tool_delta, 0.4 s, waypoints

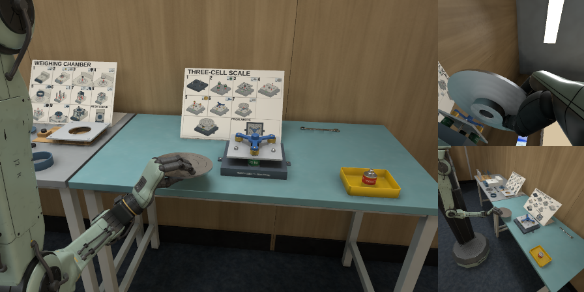R -98 470 810, 84 13 52, 11 -99 7, 0, tips 19 44 149, 27 62 150, 5 64 150, -16 64 146. Base. Camera 1405, 0 44 90, 100 0 0

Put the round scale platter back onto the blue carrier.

R503577549499524498500t505532486i499484493m501493496r501494498 B500500500
